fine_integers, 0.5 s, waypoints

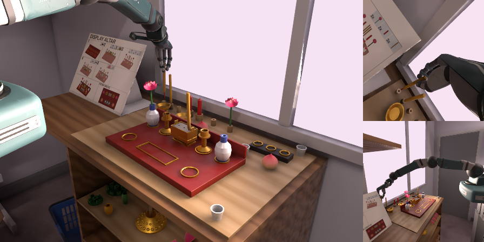R 852 97 177, 6 1 -100, 99 10 7, 3, tips 15 37 124, 24 56 125, 7 54 125. Base. Camera -196 -553 509, 80 43 -42, 48 -88 1
85182,9709,17706,20756,22991,757,324,1508,3712,12426,2369,5646,12549,655,5425,12469,0,0,0

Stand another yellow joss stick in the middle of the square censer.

68585,-414,22295,21829,21821,266,0,1534,3940,12425,2319,5441,12479,653,5399,12452,-4,0,2
